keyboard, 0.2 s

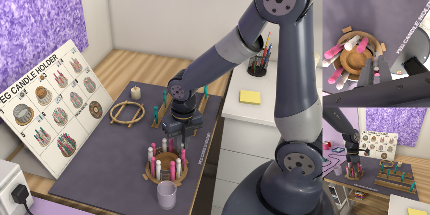R 57 681 704, 0 100 0, 91 0 42, 13. Base. Camera 1567, 0 60 80, 100 1 0

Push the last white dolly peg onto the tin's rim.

> f8 w1 x3
